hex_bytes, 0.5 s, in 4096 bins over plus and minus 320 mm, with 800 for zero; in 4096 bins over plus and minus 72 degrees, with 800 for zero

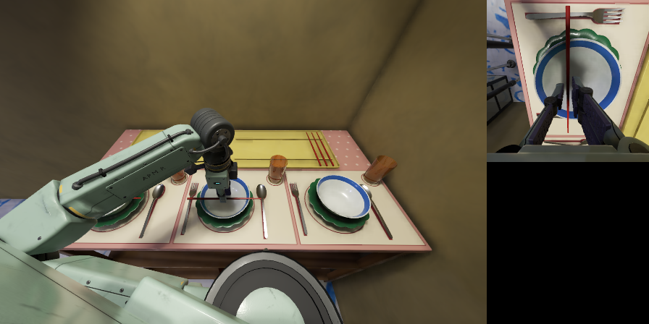R -63 440 270, 0 100 0, 0 0 100, 14. Base. Head 20 47. Camera 533, 0 73 68, 100 0 0

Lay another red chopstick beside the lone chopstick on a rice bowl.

61498C6A680080460AE21800800800800800
